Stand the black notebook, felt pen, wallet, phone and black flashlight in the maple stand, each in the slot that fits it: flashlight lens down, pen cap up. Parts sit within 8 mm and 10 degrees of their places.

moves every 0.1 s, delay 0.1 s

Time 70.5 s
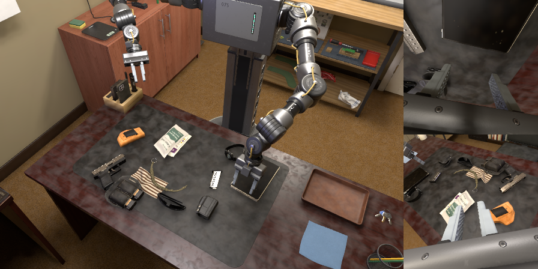C548 R424714522521557421403500474024e386662635 L534763416480594472582500442067e594685474

L502511504
L504523506
L503531505
L500530501
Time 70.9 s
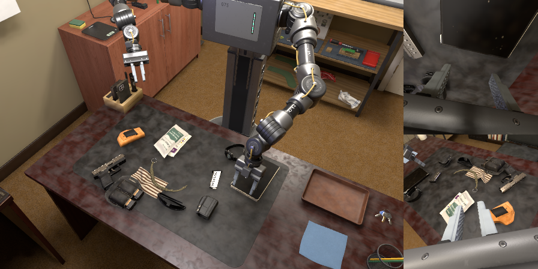C548 R424714522521557421403500474024e386662635 L535768418480594472582500442067e595688474

L500527500500499500500
L503521503
L512512514499499500500e521506501
L522507527500498500500e541506502
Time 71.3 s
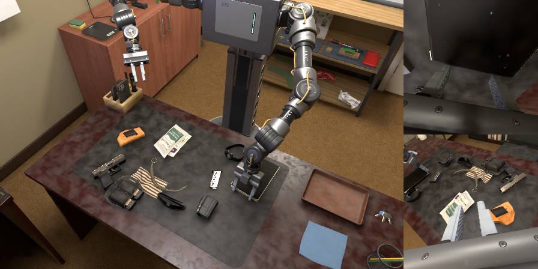C548 R424714522521557421403500474024e386662635 L535778418480594472582500443067e592694477

L529505534501497500500
L527501533
L526501535501498500500
L525500535501498500500
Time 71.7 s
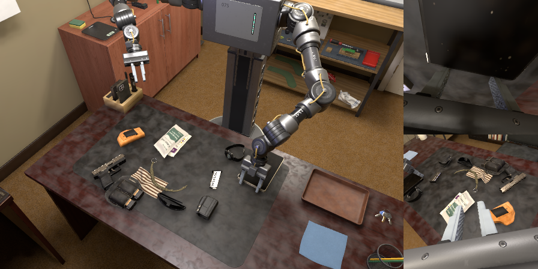C548 R424714522521557421403500474024e386662635 L545780430481594471584500446067e610696478

L525500535501497500500
L525500532500497500500
L521501528e526498508
L516500522501499500500
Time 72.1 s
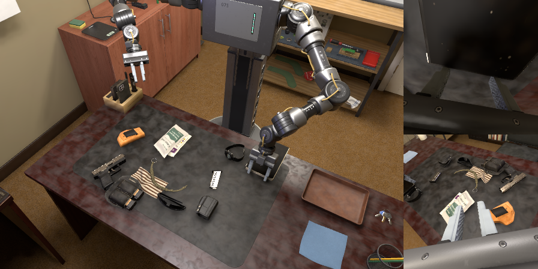C548 R424714522521557421403500474024e386662635 L555780444483594470586500449067e624698482

L509500513
hold
L500500500500500500500
hold
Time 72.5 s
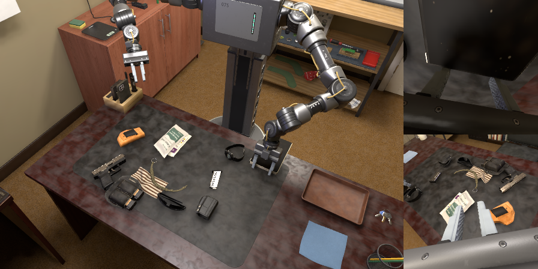C548 R424714522521557421403500474024e386662635 L559780449483594470587500450067e630697484

L500498500
L500488499
L499477498
L500471502499497504500
L503472509499494509497
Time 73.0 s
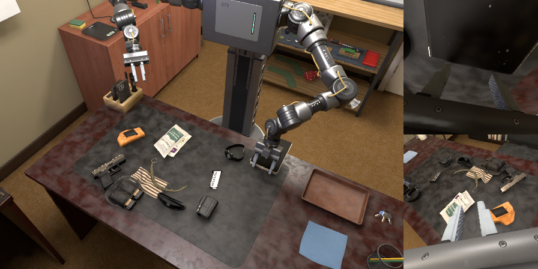C548 R424714522521557421403500474024e386662635 L559775449483594470587500450067e630695483

L507482515499493514500
L508491518499492517500
L509498520499491518500
L509498520498490518500
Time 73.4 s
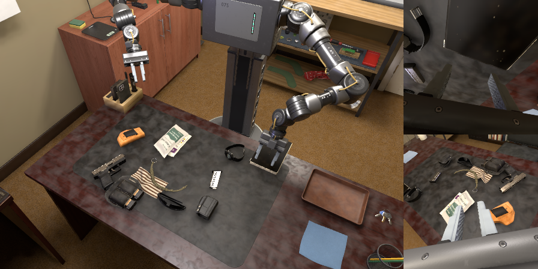C548 R424714522521557421403500474024e386662635 L561767454470589467590514458064e643693488

L509497520498490517500
L509497519498491517497
L509497519498491518500
L510497519498491518500
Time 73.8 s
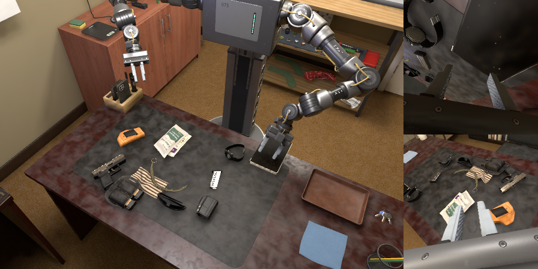C548 R424714522521557421403500474024e386662635 L565766462455580460589536471061e658694500

L510496520498491518500
L510496519497490517500
L510497519497490517500
L511497519498490518496
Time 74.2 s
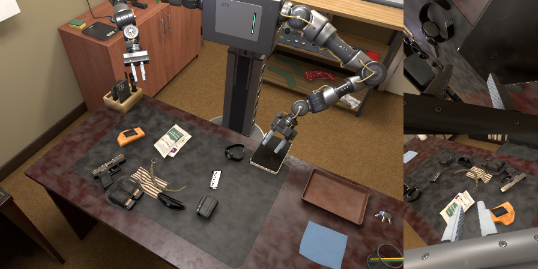C548 R424714522521557421403500474024e386662635 L569765470443566451581556481061e669694511

L512497519498491518500e509507519
L511497519497490517495
L511497519497490517500
L511497520498490518500
